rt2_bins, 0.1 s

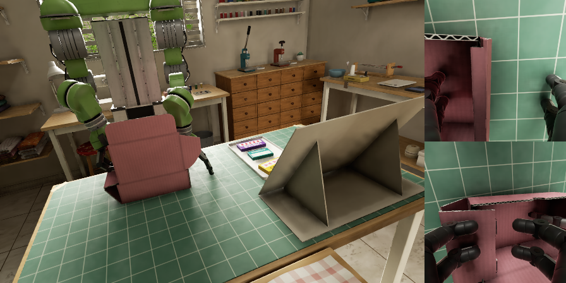R 458 -43 85, -1 31 -95, -2 95 31, 39, tips 18 -27 131, 18 28 131, -18 28 130, -18 -27 130. L 486 153 14, 1 0 -100, -2 100 -1, 126, tips 19 74 146, 18 -75 146, -18 -75 146, -18 74 146. Base. Camera 1206 88 453, -89 19 -41, 25 96 -9

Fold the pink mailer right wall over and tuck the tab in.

0 128 118 128 141 128 128 176 128 128 128 128 128 128 128 128 128 128 128 128 128 128 128 128 128 128 17 128 128 128 128 128 128 128 128 128 128 128 128 128 128 128
